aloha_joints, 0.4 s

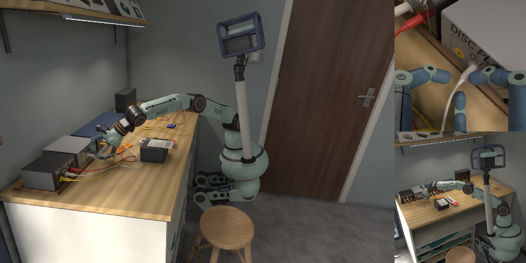R joints -48 48 40 -32 40 134, 635 568 40, 63 35 -69, 33 -93 -17, 31, tips 0 -24 132, 19 11 131, -21 12 133. Torso joints 18. Base. Camera 155 1435 569, 4 -92 -39, -99 -7 7
[-0.830, 0.844, 0.697, -0.555, 0.692, 2.334, 0.22, 0.000, -0.024, 0.132, 0.019, 0.011, 0.131, -0.021, 0.012, 0.133, 0.018, 0.000, 0.000, 0.000]

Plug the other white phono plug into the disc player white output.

[-0.822, 0.778, 0.771, -0.549, 0.685, 2.326, 0.26, 0.000, -0.024, 0.132, 0.025, 0.015, 0.134, -0.021, 0.012, 0.133, 0.018, 0.000, 0.000, 0.000]
